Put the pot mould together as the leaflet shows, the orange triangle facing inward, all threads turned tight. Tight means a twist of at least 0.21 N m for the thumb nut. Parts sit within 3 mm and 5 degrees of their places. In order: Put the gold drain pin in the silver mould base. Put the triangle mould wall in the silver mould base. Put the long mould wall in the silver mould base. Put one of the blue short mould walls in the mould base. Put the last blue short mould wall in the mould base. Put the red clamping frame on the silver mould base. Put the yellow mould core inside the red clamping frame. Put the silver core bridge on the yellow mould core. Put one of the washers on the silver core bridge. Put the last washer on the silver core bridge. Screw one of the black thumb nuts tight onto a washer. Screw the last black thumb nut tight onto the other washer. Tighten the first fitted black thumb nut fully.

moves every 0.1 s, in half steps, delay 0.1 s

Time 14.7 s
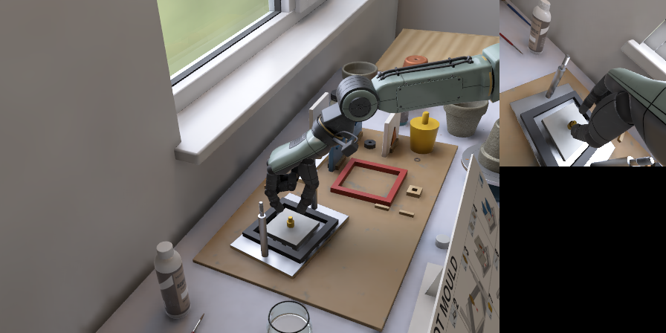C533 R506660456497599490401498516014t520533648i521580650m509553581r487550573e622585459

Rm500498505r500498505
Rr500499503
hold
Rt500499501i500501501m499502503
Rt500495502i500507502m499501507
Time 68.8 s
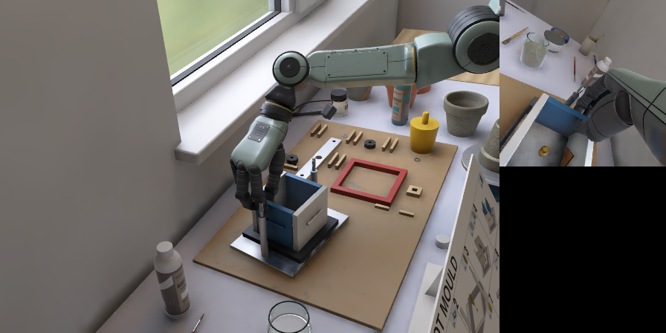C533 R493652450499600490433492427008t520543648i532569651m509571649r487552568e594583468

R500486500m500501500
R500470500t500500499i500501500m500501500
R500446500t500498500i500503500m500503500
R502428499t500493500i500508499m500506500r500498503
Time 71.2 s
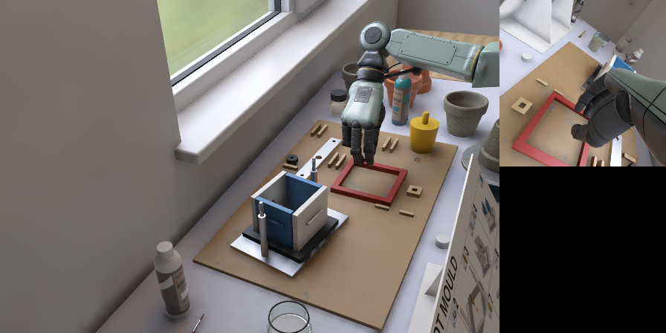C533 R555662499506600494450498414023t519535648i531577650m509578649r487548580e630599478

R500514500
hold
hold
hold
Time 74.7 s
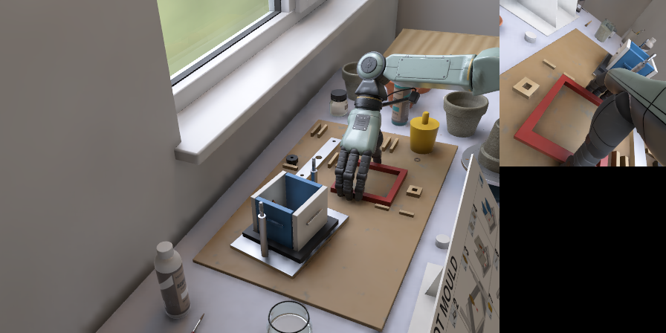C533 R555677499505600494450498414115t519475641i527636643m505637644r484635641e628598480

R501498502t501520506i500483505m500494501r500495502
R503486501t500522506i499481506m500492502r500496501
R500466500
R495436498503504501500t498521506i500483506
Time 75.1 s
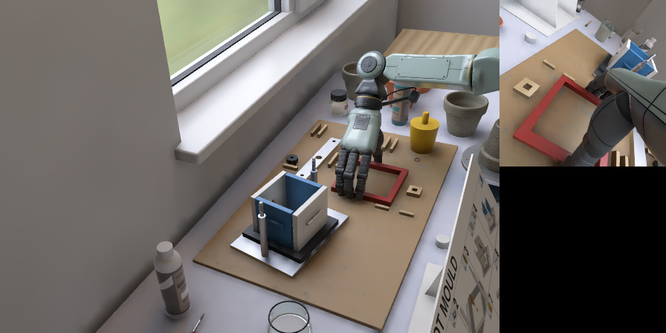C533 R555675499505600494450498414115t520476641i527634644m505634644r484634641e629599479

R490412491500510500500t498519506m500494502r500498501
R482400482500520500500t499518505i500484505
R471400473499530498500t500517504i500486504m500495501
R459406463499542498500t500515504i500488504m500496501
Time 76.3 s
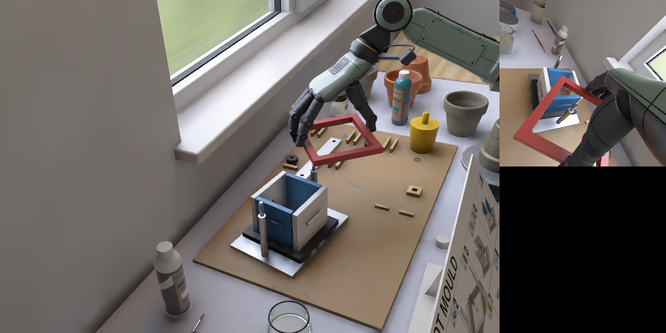C533 R530632477501600493401500485115t520477641i527635645m505635645r484635641e637603465

R449492456501554502500
R449498454501554502500
R449506454501552502500
R449518454501552502500
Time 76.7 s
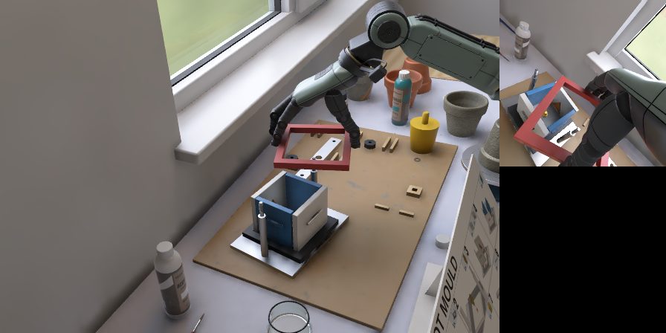C533 R517631466497600494405499531115t520477641i527635645m505635645r484635641e630601459

R449534454501552502500
R461548464500542500500
R479558481500522500500
R493554494500508500500r501498500
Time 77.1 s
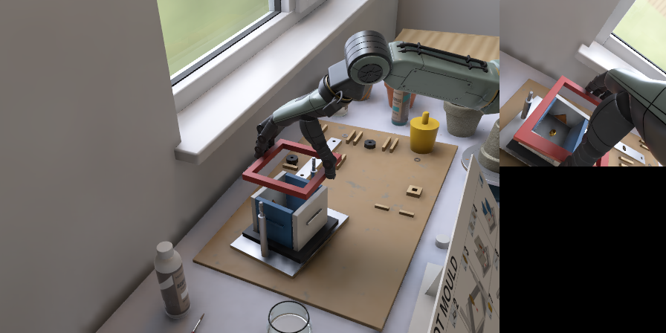C533 R508638458495600495420499560115t520477641i527635645m505635645r484635641e622599455

R500538500
R503520501
Rr500499500
hold
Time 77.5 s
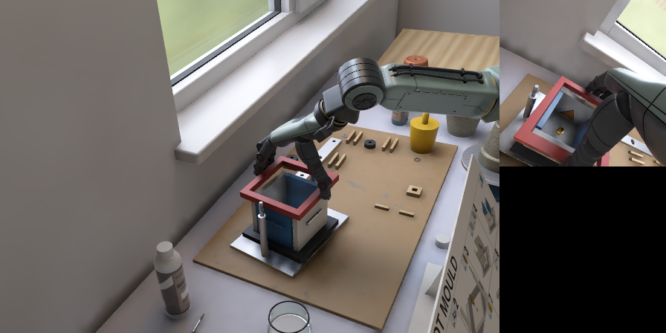C533 R507647457495600495422499563115t520477641i528635645m505635645r484635640e622599454

hold
R501498502501500502500
R501498502497500508500
R501500502492500512500
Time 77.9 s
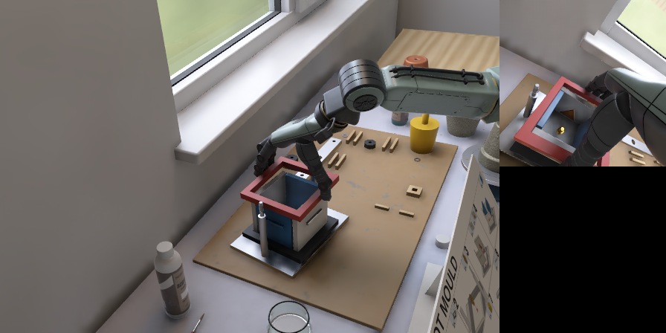C533 R507647457494600496422498563115t519477641i528635645m505635645r484635640e622599454

R501502502492500508500
R500504500
R500512500
R500520500t500511503i499489504m501496500r500499500
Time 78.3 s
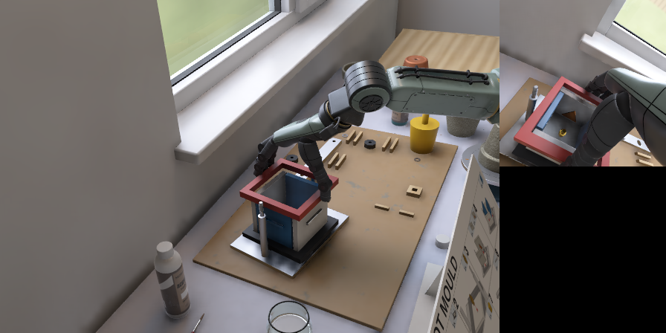C533 R507648457489599491422497563115t519477641i528635645m505635645r484635640e625600455

R500532500
R500540500
R500534500t499512503i499487504
R500520500
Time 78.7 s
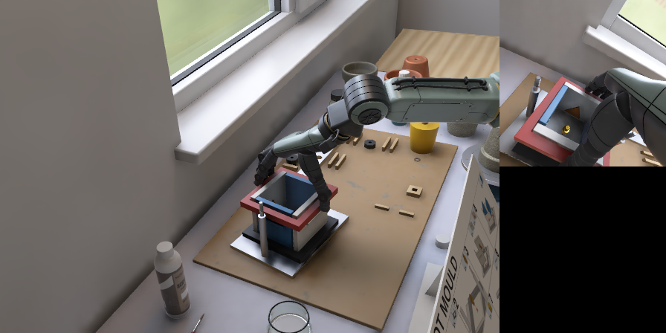C533 R507655457489599491422497563115t519477642i527635644m505636644r484636640e625600455

R502508499t499513504
Rt499514504i499486505m500494501
Rt500515505i499485506m500494502
Rt500516505
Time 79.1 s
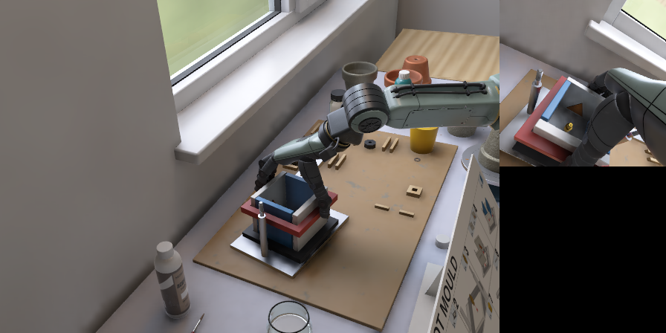C533 R507658457489599491422497563115t519477641i527635644m505635644r484636640e625600455

Ri499485505
R500502500t502511504i500490504m501497501
Rt500503501i500498501m500499500r500499500
R500500500t499500500i500501500m500501500r500501500
R500498500500500500500t499499499i500501499m500501499r500501499
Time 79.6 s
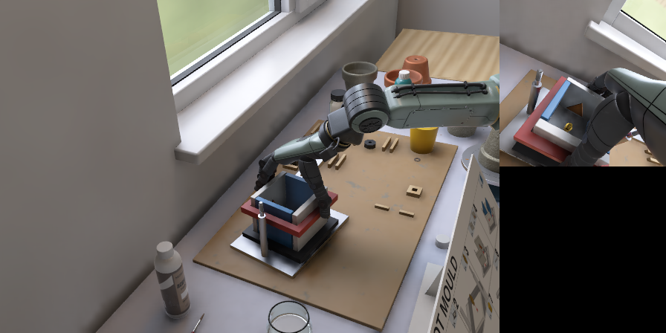C533 R507658457489599491422497563115t520476641i527637644m505636645r484636640e625600455

R500496500t498499499m500501499r500502499
R500488500t499499499i500503498m500501498r500502499
R500476500t505497497i500503497m500503497r500504497
R500458500t502493496i500510491m500507495r500507495
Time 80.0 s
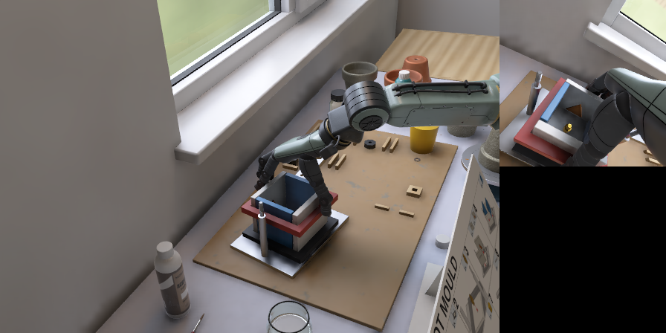C533 R507656457489599491422496563115t519474640i527635645m505637643r484638638e626600455

R500444500t498493496i500512489m500508494r500508494
R500442500t497495497i500504494m500505496r500505496
R500448500t499499499i500503497r500501499
R500464500
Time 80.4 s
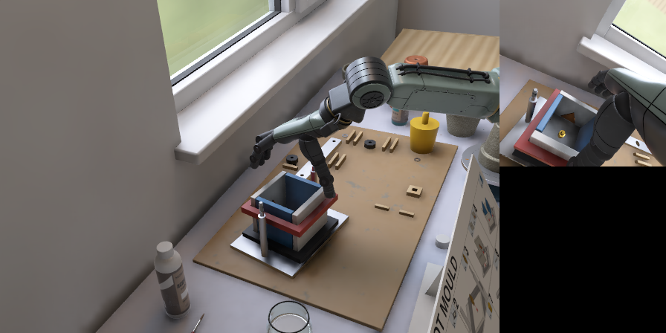C533 R507644457488599491422496563115t519468636i527644636m505645637r484646632e625600455

R500478500i500501500
hold
hold
hold
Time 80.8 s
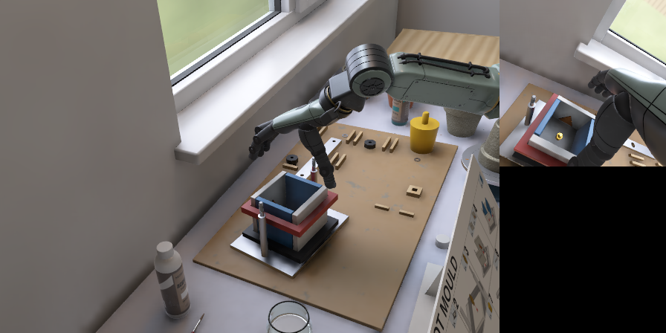C533 R507640457489599491422497563115t518468636i527645636m505645637r484645633e624600455

Rt501500501i499498501m500498501
Rt501504504i497494505m500480504r500488504
Rt502511508i495487509m500433491r499445503
Rt499516509i494483510m502419467r501412473
Rt503514507m503438451r503425446
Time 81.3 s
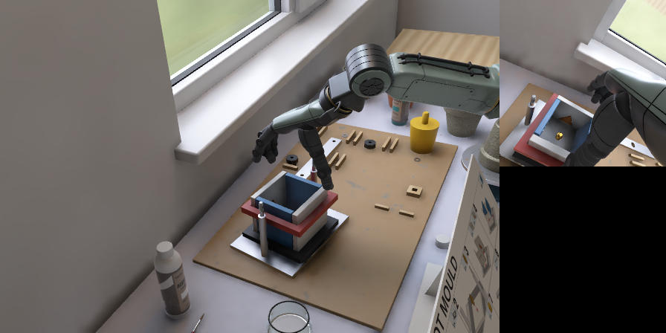C533 R507640457489599491422497563115t520475642i523636643m505595636r483605638e624600455

Rt500509504i498492503r503463452
Rm501493484
Rm500499495r501499492
Rr500500494
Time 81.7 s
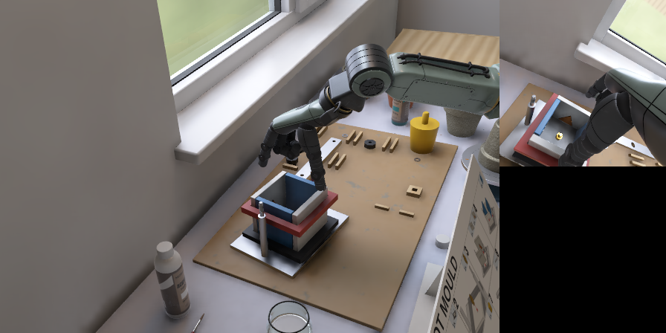C533 R507640457489599491422497563083t520487647i520625648m508553591r487548584e624600455

Rt500505501i500496501
R504494505500498500500t500509502i500490502
R512486512t500511501i500487502
R531482528502492499500t500511500i500487500
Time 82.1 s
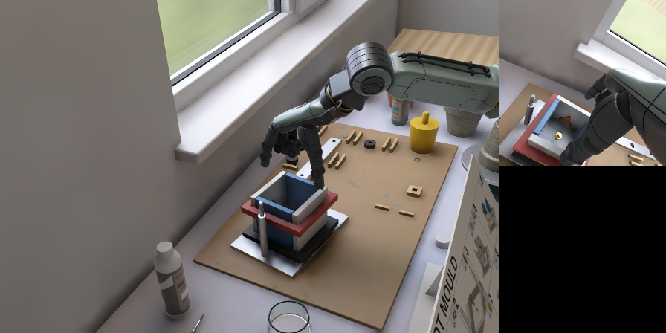C533 R508639458489599491422497562070t520495649i520615650m508553590r487548580e625600456

R553484545502486499500t499510500i499489500
R570488560502484499500t499510500i499490500
R580494567503482497500t500510500i500490500
R583500570503480497500t500510500i500489500
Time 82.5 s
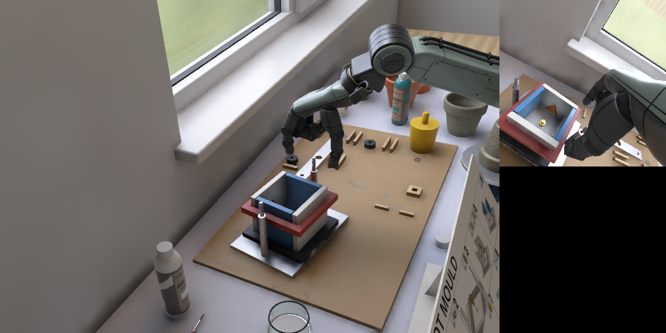C533 R520636469490599492416496554052t519507649i519602650m508553590r487548580e635603458

R581502570503478497500t500510500i500489500
R581504570504480498500t500510500i500490500
R583504570504480498500t500510500i500490500
R583506570503480497500t500510500i500495500
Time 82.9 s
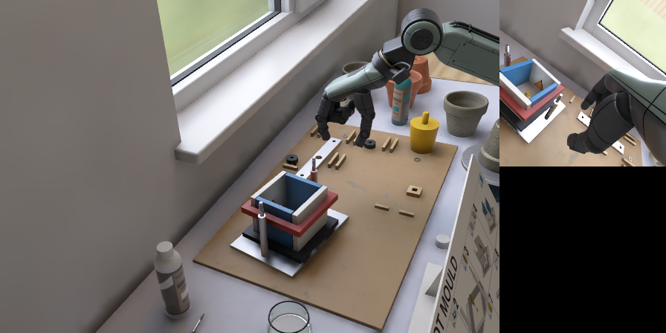C533 R539637484493599493408496539033t519519649i520589650m508553590r487548580e651605460

R581508570505480496500t500500499
R580510569506480498500t501506499i501491499m500500499r500500499
R580510567504480498500t500501500i500497500m501500500r500500501
R580510567504482498500t500503500i500499500m500500501r500500501
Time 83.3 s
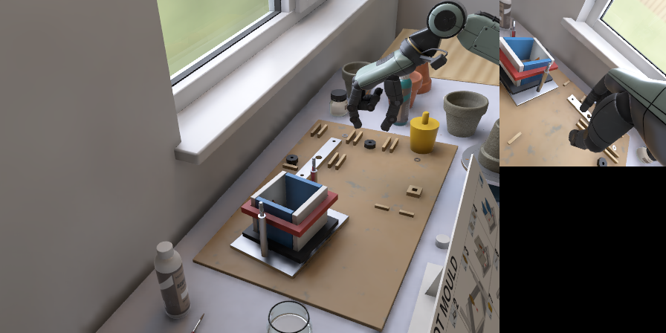C533 R557638499494600495403496524022t520526648i520582650m508553589r487548579e660605456

R577510566505482496500t500502500i500499500m500500501r500501500
R577510566505480496500t500502500i500501500r500500499
R578512567505480496500
R578514569503482497500
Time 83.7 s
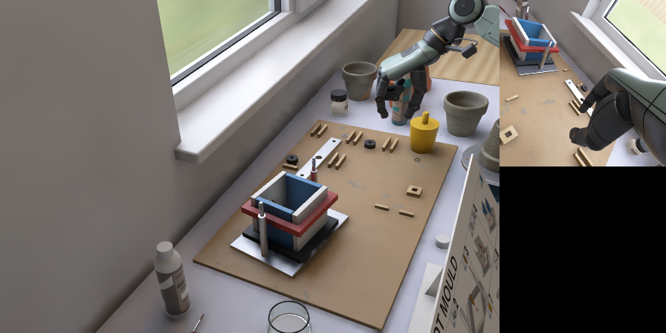C533 R574640513495600497401495509020t520528648i520582650m508553590r487549579e661605453

R578514569503482497500
R574514565503482497500
R565514558503484497500
R551514544503486497500
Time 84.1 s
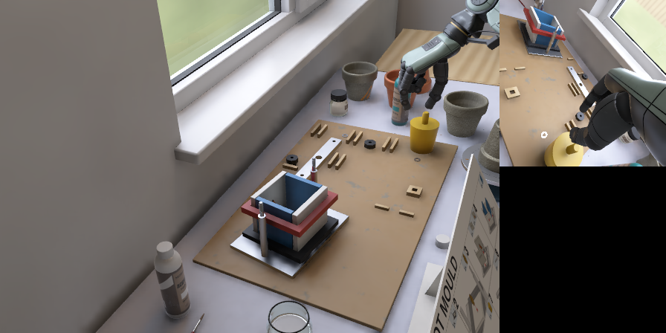C533 R591643528495600498400495496020t520529648i520583650m508553590r487548579e657605456

R533510527503490497500
R517508515
hold
hold
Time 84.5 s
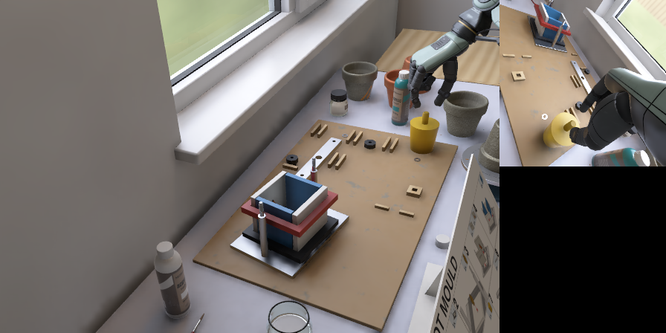C533 R598645533496600500401496490020t520529648i520583650m508553590r487548579e655605461

R500500500
hold
R500504500t500502500i500497500
R500516500500502500500t500504500i500495500
R500526500500506500500t500504500i500495500
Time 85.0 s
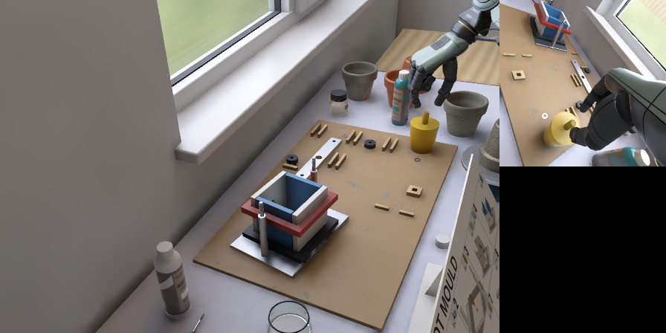C533 R598645533496600500401497490019t520529648i520582650m508553590r487548579e655605461

R500528500500506500500t500504500i501495500
R501526502500506500500t500504500i501495500
R500526500i500495500
R500522500t499503500i500495500
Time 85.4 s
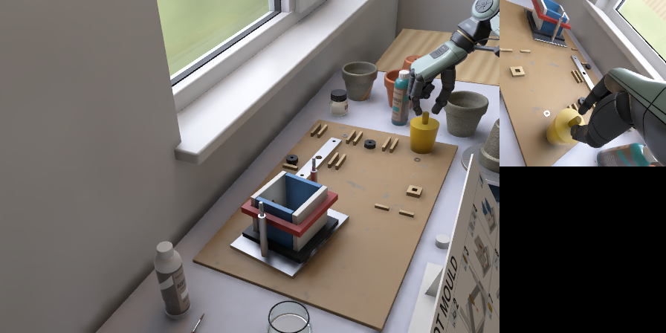C533 R598652533497600500400497494010t520535648i521575650m508553590r487548579e656605459

R502516499t499504500i500495500
R502510499t500504500i500499500
R500504500500498500500t500504500
R500500500500494500500t500504500
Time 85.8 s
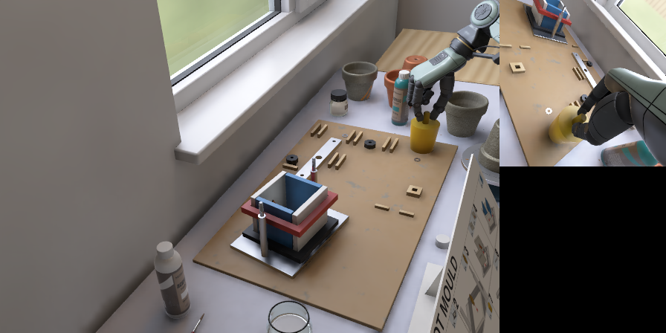C533 R598655533497600500400497494004t519539649i521572651m508553590r487548579e656605459

R500500500500494500500t500504500
R500500500500496500500t500502500i501495499
R500500500500494500500t501508497i502487496m500500497r500500498
R500500500500494500500t501515495i503481494m500499496r500500496
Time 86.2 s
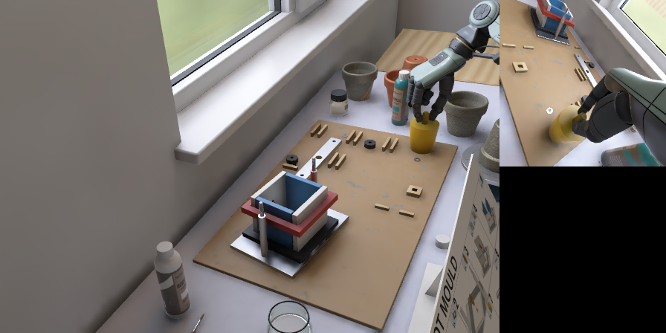C533 R598655533497600500401497490002t519541649i521573651m508553590r487548579e656605460

R500500500500494500500t502518494i504480493
R501494502i503481493m500500496r500500497
R501482502t502519493m500500496r500500497
R497458497m500500496r500500497
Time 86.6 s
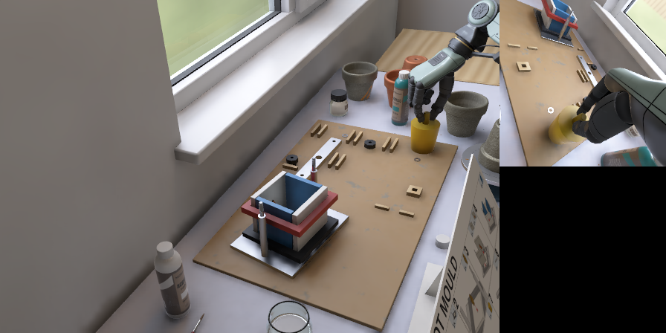C533 R598655533497600500401497487001t519541649i522570650m508552585r487548575e655605461

R490432491m500500496r500501497
R480416482t503519494m500500496r500501497
R466410471
R451416460m500500497r500501497
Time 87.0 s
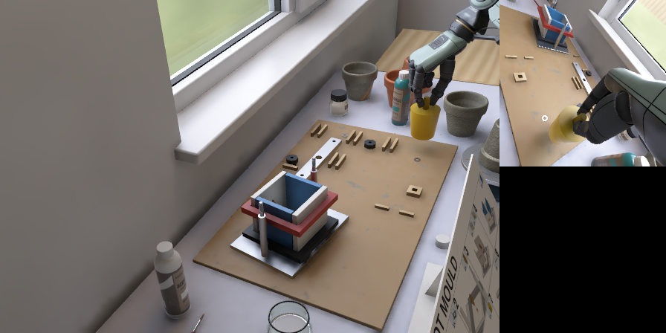C533 R595639531497600500401497487001t519541648i521570650m508552580r487549571e655605462

R440426449
R433436443m500501498r500501498
R427446439
R424456436
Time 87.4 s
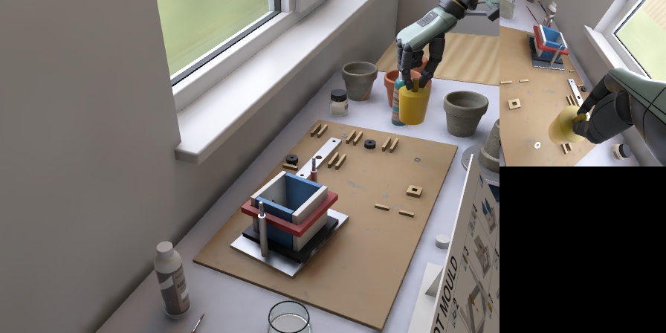C533 R583625521497600500401497487001t519541648i521570650m508553577r487550568e654605463

R422464433498502501500
R420468431
R418474432
R417478430
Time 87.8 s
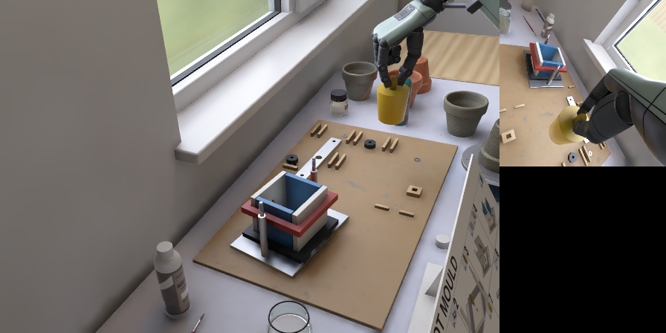C533 R566617506498600500401498488001t519541648i521570650m508553577r487551568e650604464

R417484430
R417486430
R416492429499502503500
R416496429
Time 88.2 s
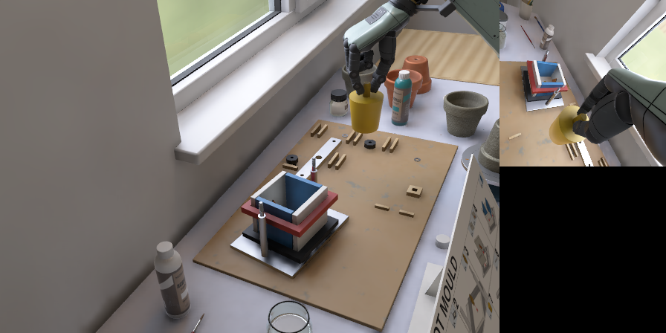C533 R546613489498600500401498488001t519541648i521570650m508553577r487551568e639603466

R416500429t504519494i503482494m500501499r500501500
R417504430
R417508430
R417514430
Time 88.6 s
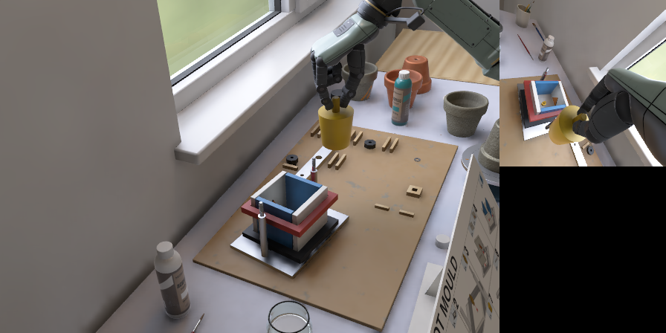C533 R530613475498600500401498489002t519542648i521570650m508554576r487551568e631601465

R418522432500502504500
R426528437
R440536449
R458536467
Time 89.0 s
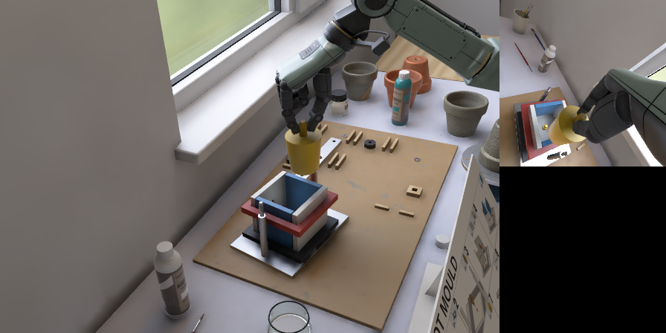C533 R512618461498600500401498490002t519542648i521570651m508554576r487552568e621598462

R479530485
R494520496
R500510500
R500502500500500500500
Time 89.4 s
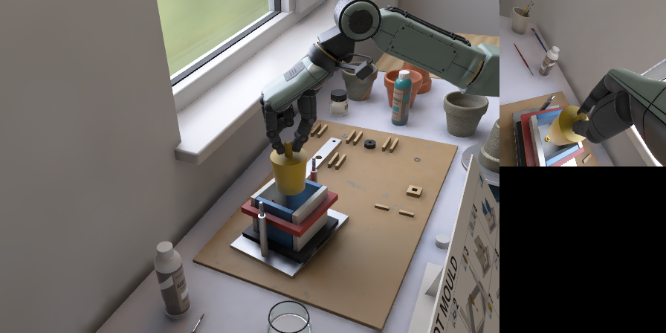C533 R506624456497600500401497490002t519542648i521570651m508554576r487552568e618598460

hold
hold
R501504502500500504500
R502512504498500505500
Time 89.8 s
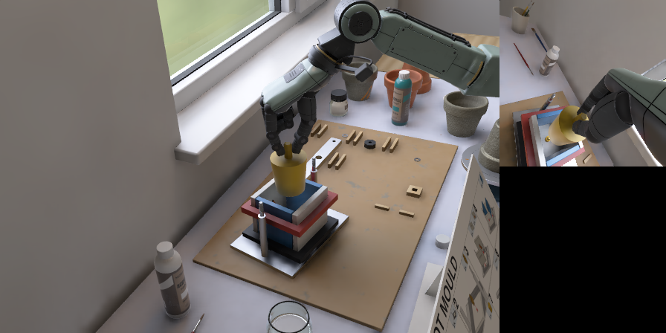C533 R506625456496600500401496490002t519542648i521570651m508554576r487552568e619598460

R503530501
R500546500501500502500
R500558500
R500560500
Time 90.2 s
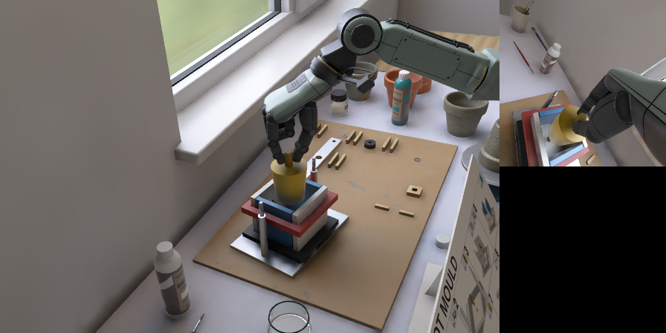C533 R506631456495600499401495490002t519542648i521570651m508554576r487552568e622599460

R502546499
R503526501
R501510502
hold
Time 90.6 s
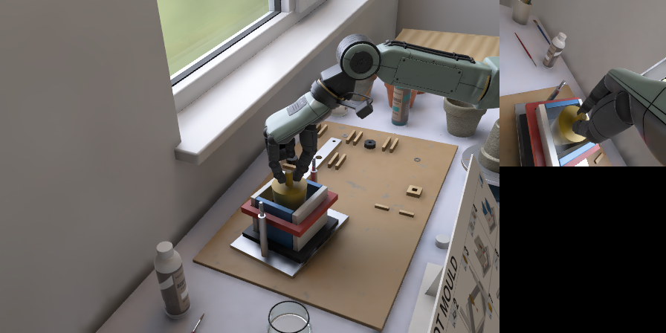C533 R506642456494600499401494490002t519542648i521570651m508554576r487552568e624600460

hold
hold
hold
R500502500499500503500
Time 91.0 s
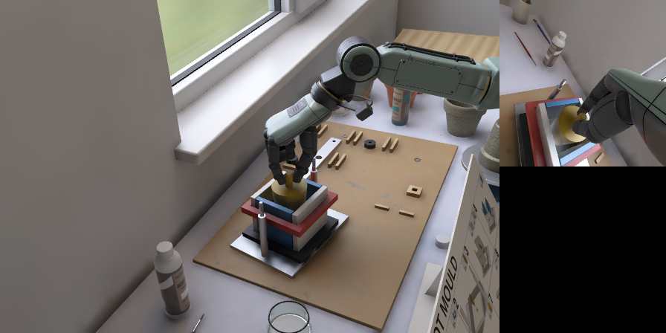C533 R506642456494600499401494490002t519542648i521570651m508554576r487552568e624600460

R499510498
R502516499
R502516499
R500514500
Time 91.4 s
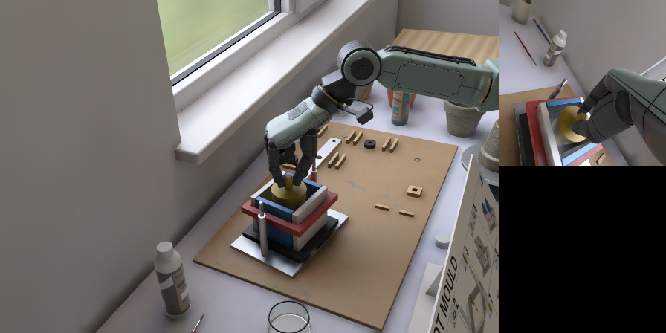C533 R506645456493600499401493490002t519542648i521570651m508554576r487552568e625600460

R500508500
hold
hold
Rt502510497i501491497
R500500500t500499500i500499500
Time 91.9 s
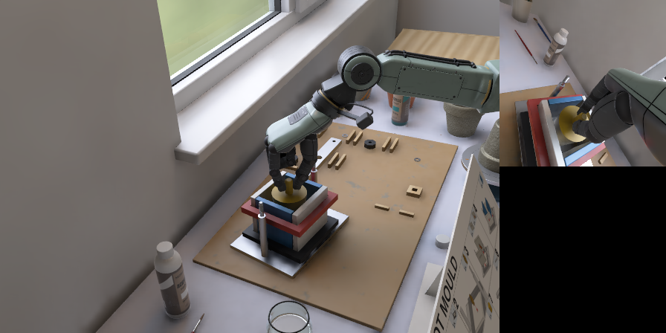C533 R506646456493600499401493490003t519541648i521571651m508554576r487552568e625600460

R500498500i500501500
R500496500
R500486500t501500500i500501500
R500474500t500499500
R501462502t500495499i499505499m500500501r500500501
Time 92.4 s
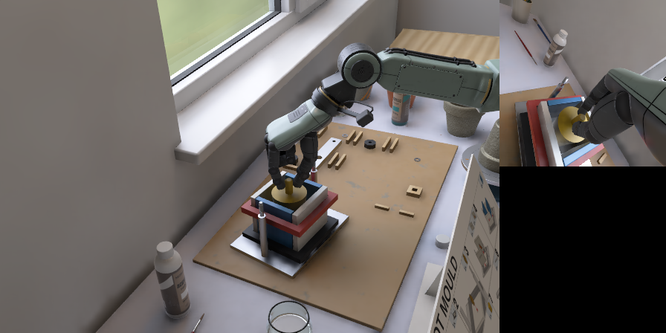C533 R506643456493600499401493490005t520539649i521573651m508554576r487552568e625600460

R502454506499502498500t500491500i499509499m500501504r500498505
R505458524499510498500t500490500i499510499m500498508r500499506
R508468544499518498500t500489501i499510500m500498509r500499506
R512482566501526497500t500489500i499509500m500499507r500499506
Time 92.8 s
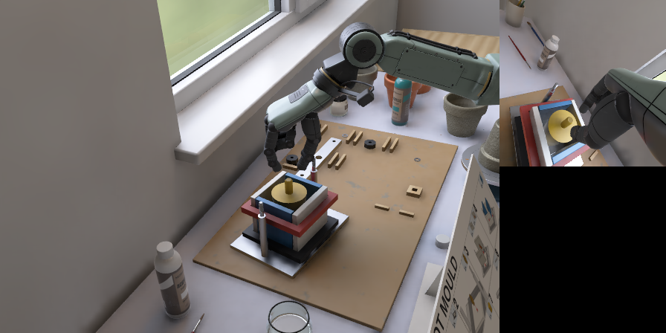C533 R507634461494600499400494497021t519529649i520584650m508553584r487550574e624600461

R517494582501530497500i499507500m500500503r500498505
R520508589501534497500t500496500m500500503r500499504
R520518591501536497500i500502500
R518526590502534499500
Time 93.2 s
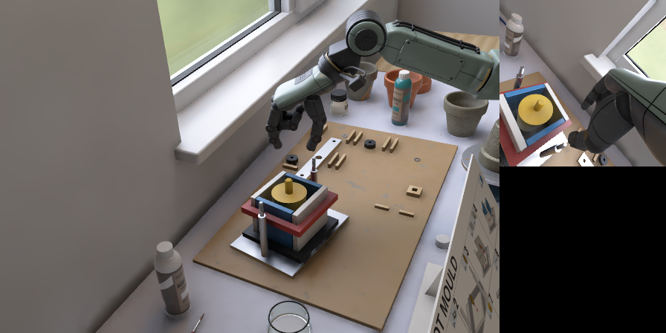C533 R511635478495600500402495519031t519521649i519591650m508552588r487548579e626600463

R517536588502534499500m500500501
R517550584501534497500
R517560577502530499500
R514572566502524499500
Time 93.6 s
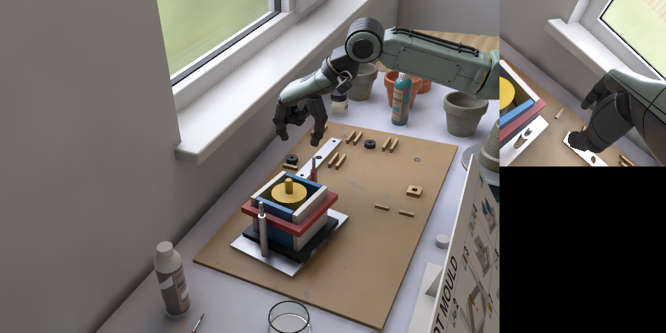C533 R515646499496600501411496545032t519521649i519591650m508552589r487549580e629601466

R511580552502520499500
R507574534502514499500
R505564517500508500500
R502546506
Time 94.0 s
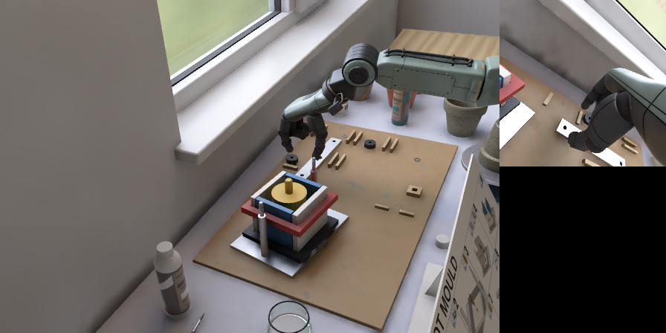C533 R517660507498600501416498554032t519521649i519591650m508552589r487549580e628601467

R501528502
R500512500503500501500
hold
hold
